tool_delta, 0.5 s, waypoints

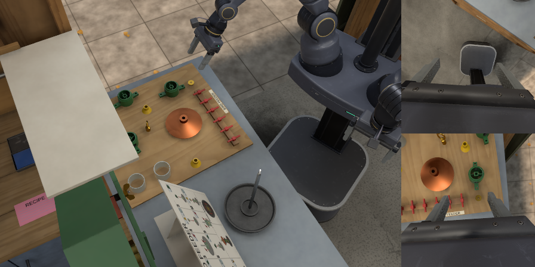R -14 1114 1007, -45 87 -23, -46 0 89, 76. L 474 1004 572, 0 100 0, -78 0 62, 110. Base. Camera 1306, 0 85 52, 100 0 0

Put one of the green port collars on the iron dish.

R500514619474520537500 L500500500 B500500500
